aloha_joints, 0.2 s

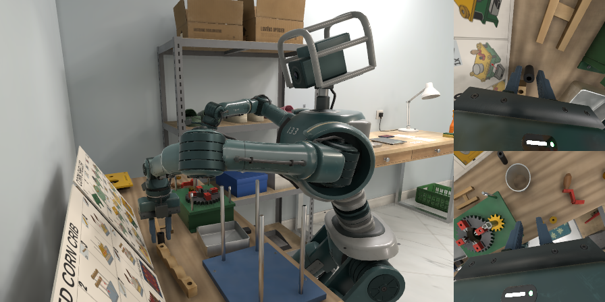R joints 121 60 -111 118 -88 74 43, 457 -239 164, 34 8 -94, 24 -97 1, 28. L joints 102 28 -115 90 -79 71 -4, 501 133 28, 1 0 -100, -87 -49 -1, 32. Torso joints 304. Base. Camera 230 886 455, 9 -97 -22, -100 -9 -2
[1.783, 0.497, -2.012, 1.567, -1.385, 1.236, -0.061, 0.29, 2.119, 1.053, -1.945, 2.067, -1.536, 1.284, 0.759, 0.26, 0.304, 0.000, 0.000, 0.000]

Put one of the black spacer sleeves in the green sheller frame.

[1.784, 0.497, -2.012, 1.567, -1.384, 1.238, -0.062, 0.02, 2.119, 1.053, -1.945, 2.067, -1.536, 1.284, 0.759, 0.26, 0.304, 0.000, 0.000, 0.000]
